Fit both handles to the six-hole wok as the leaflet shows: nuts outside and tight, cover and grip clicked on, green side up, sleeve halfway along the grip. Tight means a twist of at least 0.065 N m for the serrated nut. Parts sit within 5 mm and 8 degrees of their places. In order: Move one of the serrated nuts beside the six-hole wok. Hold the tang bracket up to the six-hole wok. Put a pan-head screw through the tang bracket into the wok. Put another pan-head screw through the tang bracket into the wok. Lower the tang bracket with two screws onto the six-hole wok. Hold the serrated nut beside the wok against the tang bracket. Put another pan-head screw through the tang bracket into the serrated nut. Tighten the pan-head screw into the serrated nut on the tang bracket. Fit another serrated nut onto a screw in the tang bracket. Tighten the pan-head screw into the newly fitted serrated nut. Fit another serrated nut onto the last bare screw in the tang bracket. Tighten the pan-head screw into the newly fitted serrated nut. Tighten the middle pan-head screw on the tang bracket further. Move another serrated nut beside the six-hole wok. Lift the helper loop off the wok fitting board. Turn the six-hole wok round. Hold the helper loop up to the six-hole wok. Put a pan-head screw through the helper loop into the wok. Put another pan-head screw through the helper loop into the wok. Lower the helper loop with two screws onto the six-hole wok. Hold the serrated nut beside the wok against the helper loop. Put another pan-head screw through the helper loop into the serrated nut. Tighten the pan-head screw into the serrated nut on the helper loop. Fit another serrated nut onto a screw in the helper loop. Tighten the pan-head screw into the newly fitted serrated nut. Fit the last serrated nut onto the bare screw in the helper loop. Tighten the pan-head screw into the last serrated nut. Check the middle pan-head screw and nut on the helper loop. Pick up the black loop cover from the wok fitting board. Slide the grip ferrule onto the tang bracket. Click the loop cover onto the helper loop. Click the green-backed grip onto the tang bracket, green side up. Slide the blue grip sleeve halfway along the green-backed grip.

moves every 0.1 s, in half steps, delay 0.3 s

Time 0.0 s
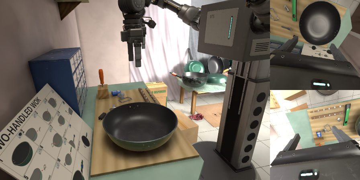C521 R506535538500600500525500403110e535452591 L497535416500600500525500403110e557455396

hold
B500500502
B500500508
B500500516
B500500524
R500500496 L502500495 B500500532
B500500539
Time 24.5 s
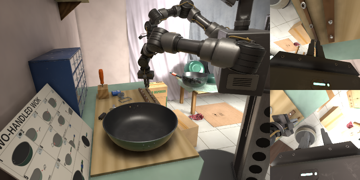C521 R526557574500600500518500598040e589476583 L516606543509596527406500533007e528518466

L502416499
L502436499
L500460500
hold
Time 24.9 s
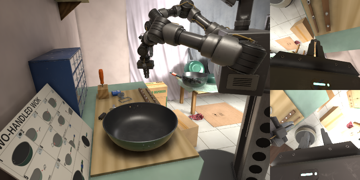C521 R527557574500600500518500598040e589476583 L516587543509596527406500533007e529507464

hold
hold
hold
hold
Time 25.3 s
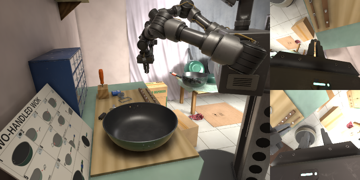C521 R527557574500600500518500598040e589476583 L516580543509596527406500533007e531501464

B500500507
B500500521
R498500496 L498498496 B500500536
B500500550
R497498493 B500500561
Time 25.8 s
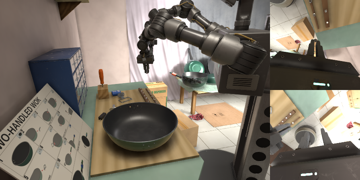C521 R526557574500600500517500599040e588476582 L516580542509596527405500532007e531501463

L498500496 B500500568
R499500498 B500500573
B500500574
B500500573
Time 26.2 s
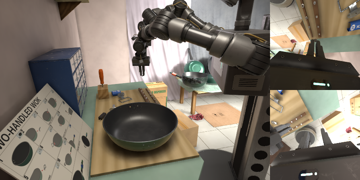C521 R512557557500600500504500600040e572476574 L506580524506596528402500519007e532501448

B500500569
B500500561
B500500549
R502498504 B500500536
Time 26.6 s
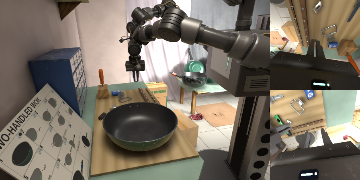C521 R494558527500600500482500598040e550476557 L496580494500596528400500498007e537501426

L502500504 B500500521
R502500504 L502500504
R503500505 L501500506
hold
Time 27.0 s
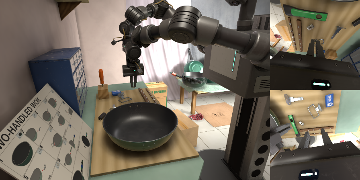C521 R486557504500600500467500594040e536476542 L493580471495596528402500483007e544501410

hold
R499500498
hold
hold
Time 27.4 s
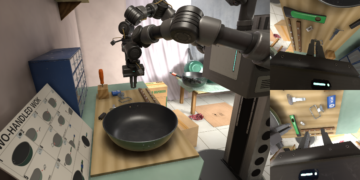C521 R486557503500600500466500594040e536476541 L493580471495596528402500481007e545501410

hold
R494512492500516500492 L537500476500494500500
R487522482500532500500 L577498451500488500500
R485526478500540500500 L596496436500484500500
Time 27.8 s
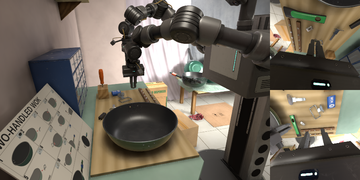C521 R486557503500600500466500594040e536476542 L493580471495596528402500481007e545501410

R487520477500540500500 L598496435499486498500e514476397
R488522484500538500500 L598496439499486498500e519478408
R484526485500538500500 L598496441499486498500e522480415
R482530480500540500500 L599498439499484498500
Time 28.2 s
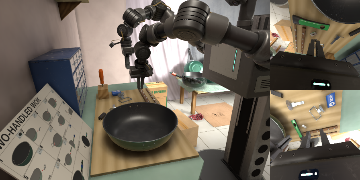C521 R484561501500600500483500599032e533480540 L504580463492596527403500475007e545498394

R481534473501540502500 L597498438499484498500
R478538471501540502500 L591500436499484498500
R477540469500538500500 L583504433499486498500
R476540472500540500500 L571508425499486498500e532492432
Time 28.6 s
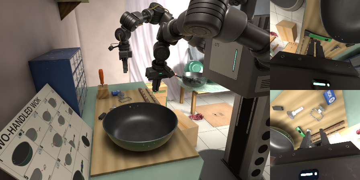C521 R481566497501600500511500599032e529485536 L524579451490596526406500465007e549494376

R478540473500540500500 L558512416499484498500
R479536474498540501500 L542518406499484498500
R480532476498540501500 L529522401500484500500
R480530476501538502500 L516526396500484500500
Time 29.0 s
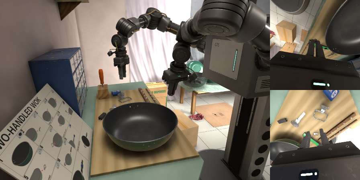C521 R476574491501600500538499592032e524492529 L541580437487596525411500455007e554493362

R483532477501538502500 L509530390500484500500e560532406
R483532477500540500500 L506530389500486500500
R483532477500540500500 L506530389500486500500
R480532476500540500500 L504530390498484501500
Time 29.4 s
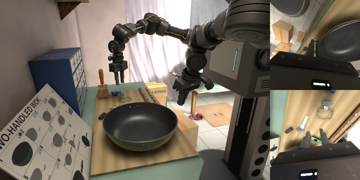C521 R472581486500600500563500578032e521499523 L547584417485596523416500445007e563497343

R482532475500538500500 L503532393498484501500
R483530477500538500500 L504540412500488500500
R481532478501540502500 L505554434500490500500e546544461
R481532478501540502500 L503570463
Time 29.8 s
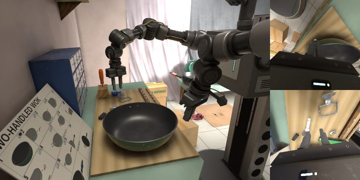C521 R468588482500600500582500557032e519507515 L547590394482596522423500437007e578505324

R481532478500538500500e504538447 L500580485
R483526483500530500500e504528461 L500568496
R489518485500522500500e505516469 L500548500
R495506494e500510487 L501526502
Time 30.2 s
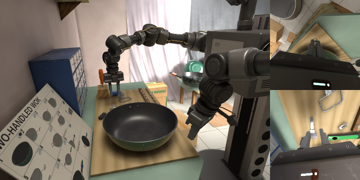C521 R464594477500600500595500532032e519515505 L548601380481596521427500432007e588515315

L501512502
L501506502
R500502500 L500504500
hold
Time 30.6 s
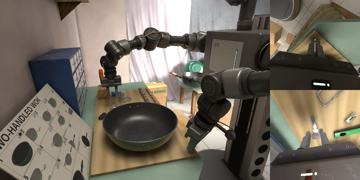C521 R462598474501600500599499516032e520519498 L548612380480596521427500432007e586522314

hold
hold
R499542498
R499582498 L500500500500500500510
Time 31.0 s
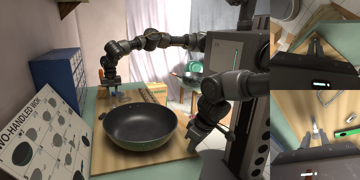C521 R462598474501600500599499517032e520520498 L548613380480596521427500431007e586523314

R499586498 L498500501
R497558499499500503500
R500530500
R501516502
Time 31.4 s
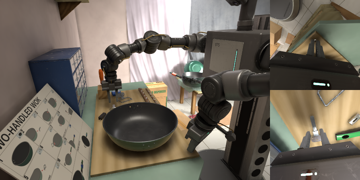C521 R462606474501600500599499517032e519525497 L548613380480596521427500431007e586523314

hold
hold
hold
R499500498500500500468
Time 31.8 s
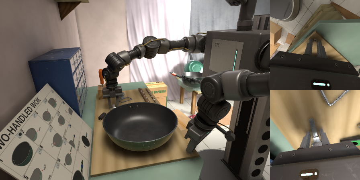C521 R462614474500600500599500517032e519530498 L548613380480596521427500431017e586523314

hold
hold
R500498500
hold
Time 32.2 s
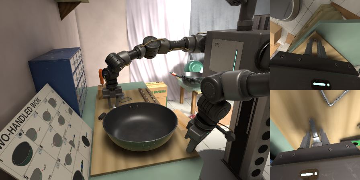C521 R462614474500600500599500517032e519531498 L548613380480596521427500431017e586523314

hold
R500496500 L500494500
R501472502 L500466500498504501500
R501444502 L500438500497510503509
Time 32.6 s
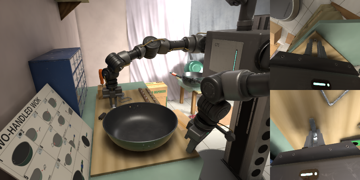C521 R462614474500600500599500517013e519530498 L548613380480596521427500431017e586523314

R504414505 L501432502494522505500
R509396509 L499444503493530508500
R510384513e508410523 L497454503491536509500
R514386516e513408523 L496456502491536509500
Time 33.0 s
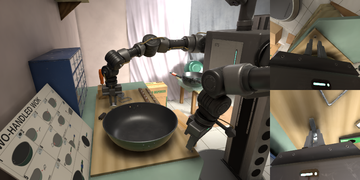C521 R462611474500600500599500517013e519527499 L547609380480596520426499433017e587519314

R523394527e513410542 L496456502490536507500
R533410538e514414564 L496458502490534507500
R545426554e515418590 L495454504491536509500
R552444564e520426601 L495450504491536509500
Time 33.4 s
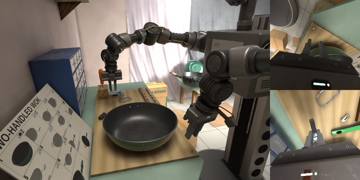C521 R463587476499600500599501517013e520510504 L547596380479596520412490453026e589513315

R548460557e521444587 L495448503491536509500
R537474542e517462560 L493450503489536510500
R520488524 L491460504488536508500
R506496508 L491472504490534507500e497472512
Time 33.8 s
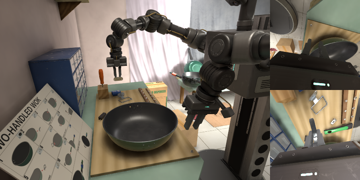C521 R472572485499600500599501517013e524493521 L546587380478596519404483477026e590507316

L487482506490534507500
L487494506490534507500
L481510511490536507500
L472524515491536509500
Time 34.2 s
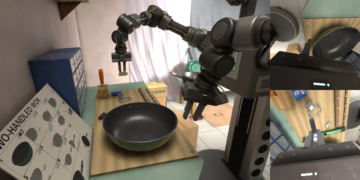C521 R477568491499600500599501517013e526488529 L545579381477596517403477500026e591501318

L467534520489536510500
L466536518488534508500
L475530514492526506500
L483522510495518504500
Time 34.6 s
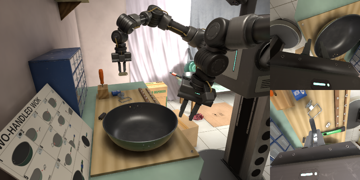C521 R477568491500600500599500517013e526488529 L541580384476596516408472529026e586500320

L492510506497510503500
hold
L500500500
hold
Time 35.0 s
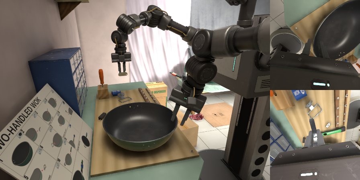C521 R477568491500600500599500517013e526488529 L535586387475596515417471548026e579504324

hold
L496514502
L494530505
L490540507
L489540505e482520508
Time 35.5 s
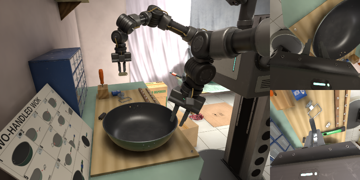C521 R477568491500600500599500517013e526488529 L535587387475596515418470550026e579504324

L491532504
L495520504500500500500
L499510503
hold
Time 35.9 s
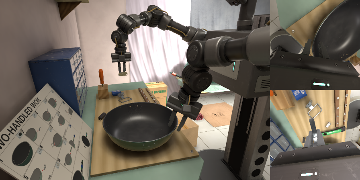C521 R477568491500600500599500517013e526488529 L533594388475596515418471550026e575508325

hold
L500500500500500500474
hold
hold
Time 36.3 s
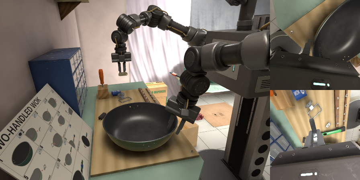C521 R477568491500600500599500517013e526488529 L532597388475596515418471550026e574510326

hold
L500498500
hold
hold
hold
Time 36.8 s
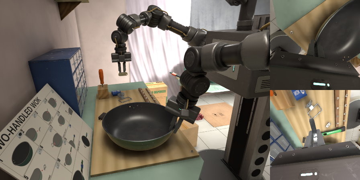C521 R477568491500600500599500517013e526488529 L532597388475596515418471549006e574510326

L504500509498498501500
L507500521498494501500
L510498535497488499500
L510500546497484499500
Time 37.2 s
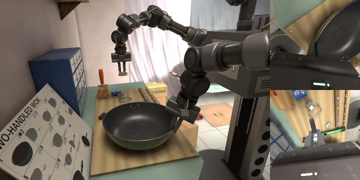C521 R477568491500600500599500517013e526488529 L532597388475595516418470548006e574510326

L510500550497482499500
L510500550499482498500
L508500540499484498500
L507500530500490500500
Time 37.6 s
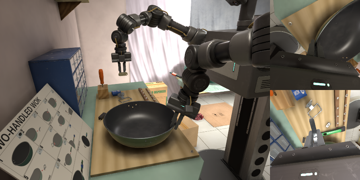C521 R477568491500600500599500517013e526488529 L534597395473595512413470539006e569508331

L503500516500496500500
L501500506
hold
hold
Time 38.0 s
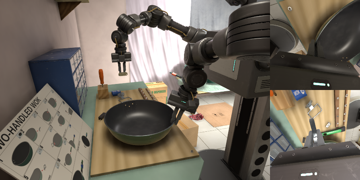C521 R477568491500600500599500517013e526488529 L536597403471595509409470529006e561506341

hold
R506502484497484499500 L501500502499502498520
R512502468495468498500 L501494502
R516502458495460498500 L500470500
R516502458495460498500 L501442497502500499509e526450495
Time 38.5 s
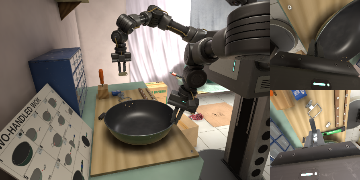C521 R477568491500600500599500517013e526488529 L536597403471595509409470528006e561506341

R516500458493460499500 L504428489514492502500
R516500459494460501500 L505428482528486503500
R516500458494460501500 L504438476537484503500
R517502455494460501500 L503448472537484503500
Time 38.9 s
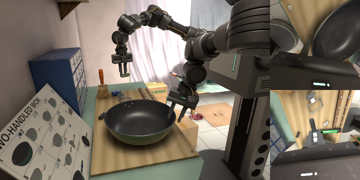C521 R479569484501600497592500540013e526488526 L536591403472596510409471529032e563501341

R515502456492458502500 L499456465538484500500
R516502459492460502500 L497458460538484500500
R515502460492460502500 L494460448539484498500
R516502458492460502500 L494466439539484498500
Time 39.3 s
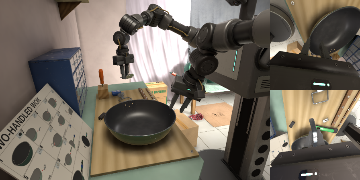C521 R482569475503600493576502564013e527487523 L537578399468591527407464512032e580501325

R516502458492460502500 L490470432538486496500
R516502458492460502500 L488472431540486495500
R515502460493460503500 L483476435539488493500
R515502460491460504500 L478480444539488493500
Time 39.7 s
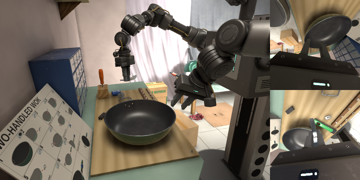C521 R485570466504599489555507583013e527487519 L535570389466582546407465492032e600511310

R515502460491460504500 L473484460538490491500e525520493
R515502460491462504500 L467490476537490489500
R514502458491462504500e506494475 L455496494539492489500
R514502458491462504500 L448506511539492489500
